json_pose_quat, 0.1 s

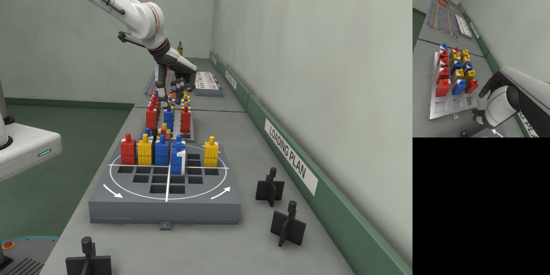R 485 376 180, 0 5 -100, 27 96 5, 21, tips 22 37 176, 21 97 178, 9 61 105, -14 57 93, -30 55 85. Camera 907 -492 443, -29 88 -37, 94 34 7
{"arm": {"position": [0.485, 0.376, 0.180], "rotation": [0.005, -0.135, -0.990, -0.025], "gripper": 0.021, "thumb": [0.022, 0.037, 0.176], "index": [0.021, 0.097, 0.178], "middle": [0.009, 0.061, 0.105], "ring": [-0.014, 0.057, 0.093], "little": [-0.030, 0.055, 0.085]}}

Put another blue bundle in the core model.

{"arm": {"position": [0.458, 0.418, 0.180], "rotation": [0.006, -0.135, -0.990, -0.030], "thumb": [0.022, 0.036, 0.176], "middle": [0.009, 0.062, 0.106], "ring": [-0.014, 0.058, 0.093]}}
